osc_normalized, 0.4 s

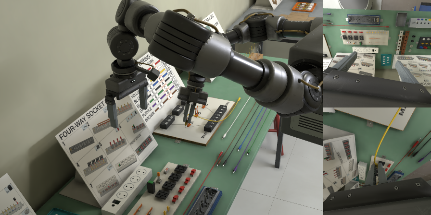R 564 41 156, -2 44 -90, -77 -57 -27, 7. L 449 471 429, 0 0 -100, 0 100 0, 110. Base. Camera -252 1170 998, 56 -67 -49, -78 -62 -5

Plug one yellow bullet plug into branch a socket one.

[0.232, -0.094, 0.125, -0.211, -0.315, 0.253, 0.99, 0.000, 0.000, 0.000, 0.000, 0.000, 0.000, -1.00, 0.000, 0.000, 0.000]
